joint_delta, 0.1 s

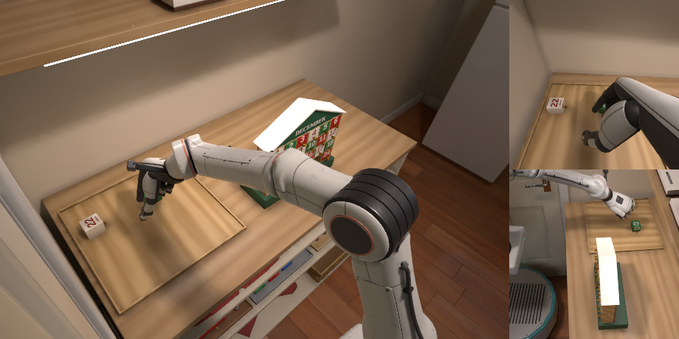R joints -12 21 96 3 30 21, 730 217 103, 0 44 -90, 96 -24 -12, 32, tips 21 30 177, 21 104 178, 9 62 105, -14 57 93, -31 55 85. Torso joints 448. Base. Camera 89 345 852, 55 -44 -71, -58 -81 6

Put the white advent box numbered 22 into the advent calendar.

R493590393682508268501t499500500i500500500m500500499r500500500l500500500 B500500500
